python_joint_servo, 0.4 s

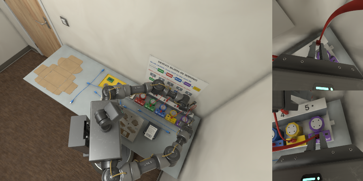R joints 85 -6 -111 45 -37 9 97, 716 84 101, 34 45 -82, 80 -61 -1, 14. L joints 84 13 -92 53 -58 -27 130, 783 187 132, 57 8 -82, 13 -99 -1, 14. Torso joints 758. Base. Camera 150 -236 1404, 11 47 -88, 99 -11 6
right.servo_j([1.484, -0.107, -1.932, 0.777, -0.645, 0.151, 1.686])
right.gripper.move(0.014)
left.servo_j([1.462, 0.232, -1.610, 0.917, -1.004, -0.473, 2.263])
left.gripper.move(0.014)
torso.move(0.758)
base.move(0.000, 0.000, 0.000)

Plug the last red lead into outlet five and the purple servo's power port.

right.servo_j([1.439, -0.152, -1.953, 0.674, -0.623, 0.184, 1.655])
right.gripper.move(0.000)
left.servo_j([1.430, 0.224, -1.616, 0.885, -0.956, -0.470, 2.234])
left.gripper.move(0.000)
